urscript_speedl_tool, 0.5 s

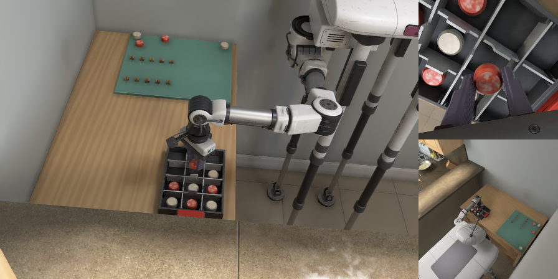R 39 1066 879, 0 100 0, -67 0 74, 32. Base. Camera 1140, 6 74 68, 100 -8 0

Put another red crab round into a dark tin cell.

speedl(in_tool([-0.003, 0.000, 0.072, 0.00, 0.00, 0.00]), a=5)
rq_move(184)
set_base([0.000, 0.000, 0.000])
